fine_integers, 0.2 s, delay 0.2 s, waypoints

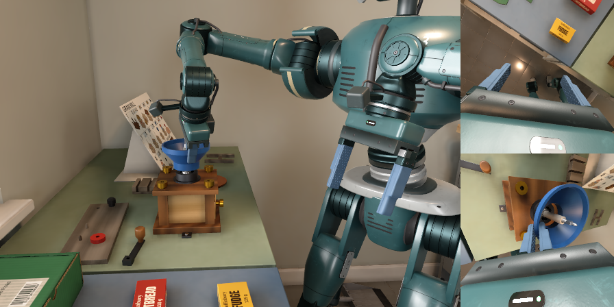R 344 -346 195, -19 -41 -89, -36 -81 45, 9. L 351 93 232, 30 -11 -95, -34 -94 0, 102. Base. Camera 845 333 444, -66 -70 -28, -73 68 0
34369,-34598,19544,26205,-5605,-1435,920,35089,9254,23174,30029,-5327,4843,10161,0,0,0

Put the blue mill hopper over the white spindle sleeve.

34384,-34609,18054,26085,-5587,-1388,33,35076,9289,23128,30014,-5384,4770,10161,-7,-6,-2
